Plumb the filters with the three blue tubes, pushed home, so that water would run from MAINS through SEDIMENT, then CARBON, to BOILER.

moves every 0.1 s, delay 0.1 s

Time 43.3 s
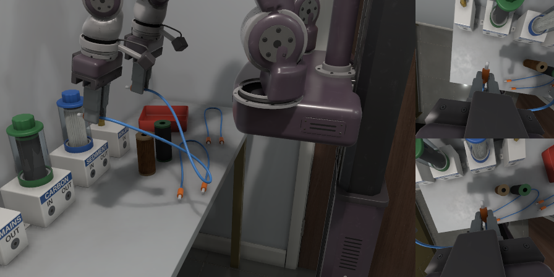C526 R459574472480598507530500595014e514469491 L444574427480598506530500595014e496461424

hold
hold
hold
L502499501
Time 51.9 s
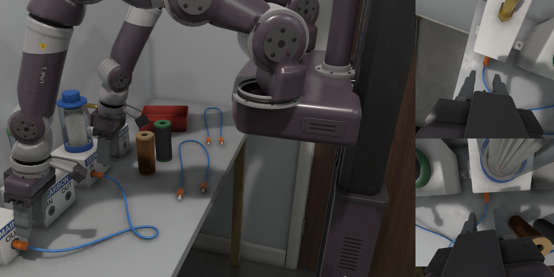C526 R434620474478598503513500599040e486509487 L412624408482598496512506599040e454505414

R541477476500464499500 L521466515497466504500
R546477475500460499500 L520462520500462506500
R546480476500460499500 L518466522502461506500
R540483478500464499500 L513477521504462504500
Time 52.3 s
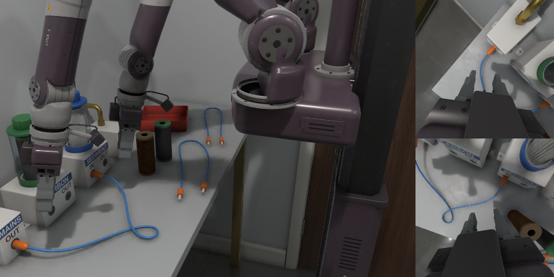C526 R449612465480598493466500594040e493496483 L420611413482597484466509594040e462493422

R533485481500470499500 L508489518506466502500
R525489485499477499500 L505495514506473501500
R518492489499484499500 L504496510503481500500
R511495494500491500500 L504497506501489500500
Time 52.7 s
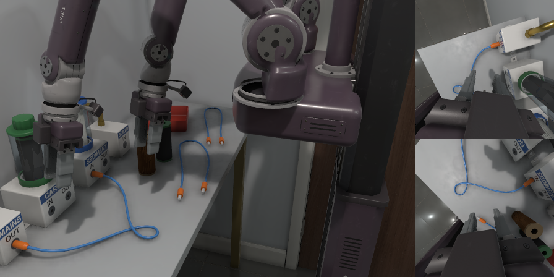C526 R463606457485598485429500570040e501488481 L423605420486598483426501567040e466489428

hold
R502499500 L502499501
hold
hold
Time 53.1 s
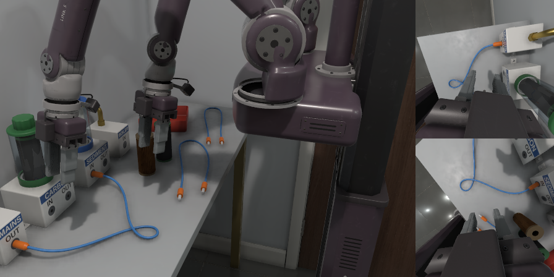C526 R466604455486598484423499564040e502487480 L424604421488598483419500559040e467488429

B496495500
B488484500
B479472500
B472462500
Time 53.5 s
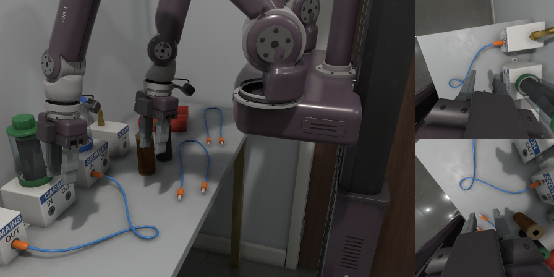C526 R467605456487598485423500564040e505487482 L426605422488598483419501559040e469488431

B467456500
B465454500
B468457500
B474464500
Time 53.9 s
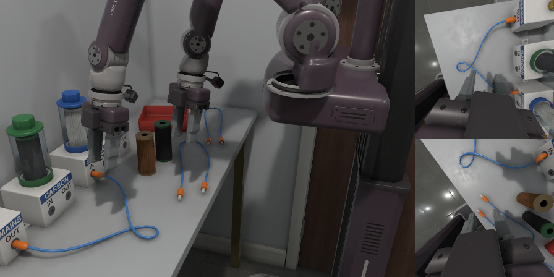C526 R487604470486598484423500564040e523487495 L445604437488598482419500559040e487488443

B481475500
R498501499500500499500 B490488500
R499500498
hold
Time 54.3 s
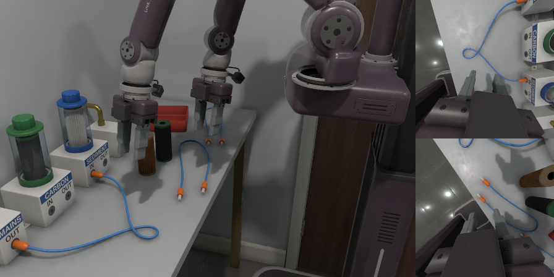C526 R498604479486598484423500564040e534487503 L457604445487598482419500559040e498488451

hold
hold
hold
hold
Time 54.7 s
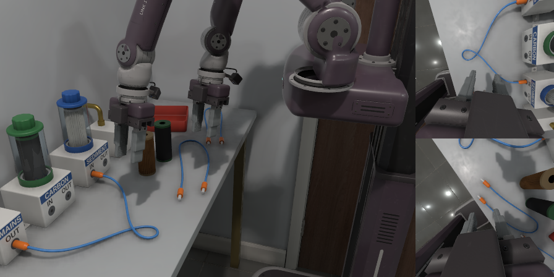C526 R497605477487598484423500564040e534487503 L455605444488598483419501559040e498488451

hold
hold
hold
hold
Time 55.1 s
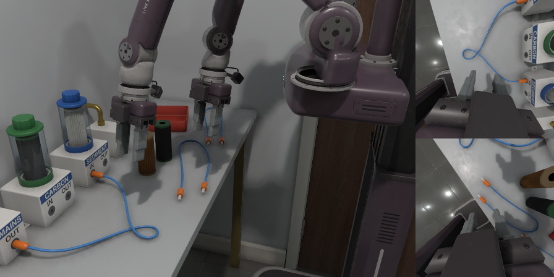C526 R497604478487598484423500564040e534487503 L456605444488598483419501559040e498488451

R502503500500496500500 L505505503500496500500
R502508499500490500500 L508513505500491500500
R502515497500484500500 L511523507500485500500
R501521496499478500500 L513531509500479501500
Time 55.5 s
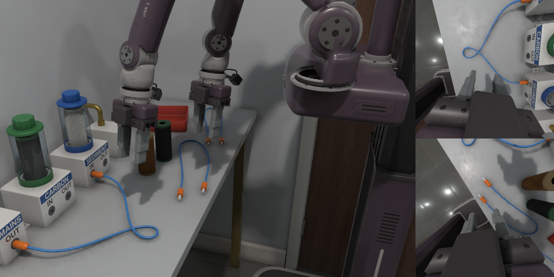C526 R497606477488598484419500559040e533489503 L457607445489598482416501554040e497490452

R501529494499473501500 L518539512500474501500
R502534494499470501500 L520543513501471500500
R503537496500476501500 L518537511501475500500
R502536497500484500500 L513527508500482501500
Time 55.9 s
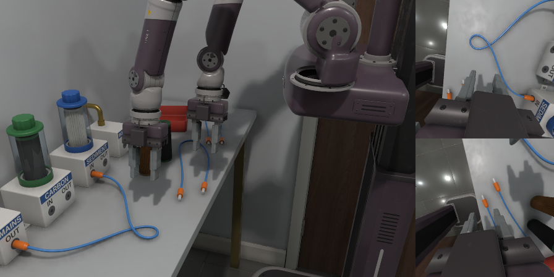C526 R497618475495598480403500526040e529500501 L463623449496598479402501522040e494503457

R501529499500492500500 L508515506500489501500
R501519500 L505507503
R501509501 L503501502500498500500
R502503501499500501500 L502499501
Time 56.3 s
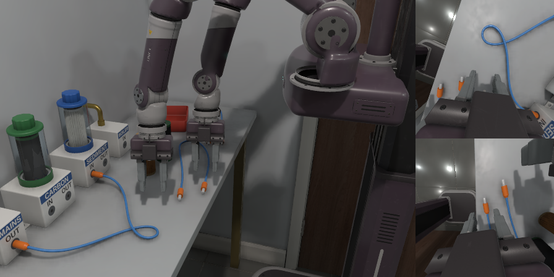C526 R498631474498598480401501511040e525512500 L467632451499598479400500503040e493510459

R501499500
hold
hold
hold
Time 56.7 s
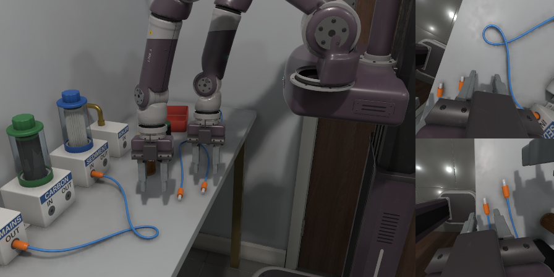C526 R498632474497598479401500511040e526513500 L467632451500598479400500502040e493511459

R500506501500500500496
R499513502
R498520502
R499524502
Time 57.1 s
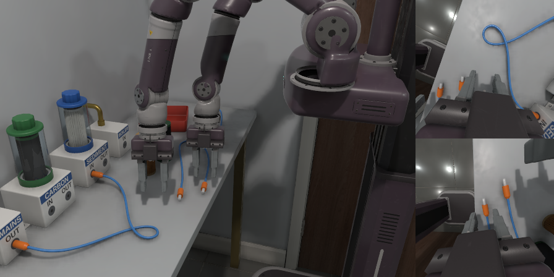C526 R497635474498598479401500511036e525516500 L467632451500598479400500502040e492511459

R500520501
R501513501
R501506500
R501503500501500500464
